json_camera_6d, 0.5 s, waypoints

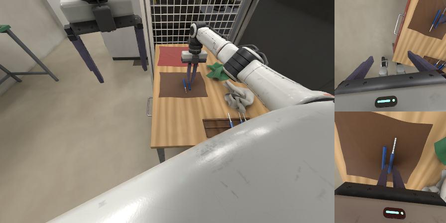R 144 -194 699, 0 70 71, 100 -4 3, 16. L -139 -127 353, 0 58 81, 90 -36 25, 128. Base. Head -26 54. Camera 1361, 0 -58 -81
{"right": {"position": [0.144, -0.194, 0.699], "rotation": [-0.048, -0.711, 0.701, 0.999, -0.037, 0.031], "gripper": 0.016}, "left": {"position": [-0.139, -0.127, 0.353], "rotation": [-0.437, -0.731, 0.524, 0.900, -0.356, 0.254], "gripper": 0.128}, "base": [0.000, 0.000, 0.000], "head": [-0.451, 0.950]}

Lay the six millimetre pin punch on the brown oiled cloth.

{"right": {"position": [0.153, -0.176, 0.683], "rotation": [-0.049, -0.739, 0.672, 0.999, -0.039, 0.029], "gripper": 0.019}, "left": {"position": [-0.139, -0.126, 0.353], "rotation": [-0.437, -0.731, 0.524, 0.900, -0.356, 0.254], "gripper": 0.128}, "base": [0.000, 0.000, 0.000], "head": [-0.450, 0.950]}
